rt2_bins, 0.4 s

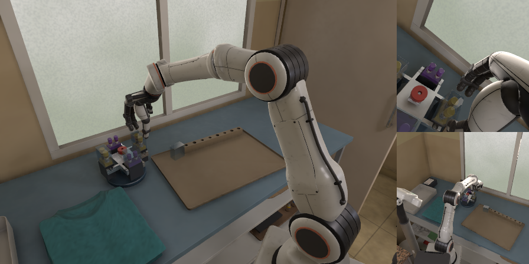R 756 -176 185, 2 1 -100, 96 -29 2, 62, tips 21 25 177, 34 108 178, 9 108 178, -14 56 93, -31 56 82. Base. Camera 121 467 709, 42 -74 -52, -87 -50 1

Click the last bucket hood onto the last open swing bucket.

0 95 81 123 125 126 128 162 128 133 128 128 122 128 128 122 128 128 129 129 129 127 129 128 128 128
